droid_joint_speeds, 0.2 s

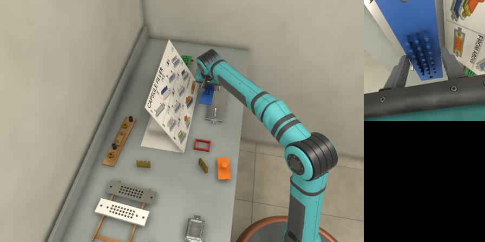R joints 64 11 89 -14 66 45, 356 -707 108, -8 -33 -94, 97 -25 0, 55. Base. Camera 550 378 1185, -4 -64 -77, -100 6 1

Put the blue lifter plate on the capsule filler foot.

[0.14, -0.13, 0.21, 0.03, -0.11, -0.13, 0.58, 0.000, 0.000, 0.00]
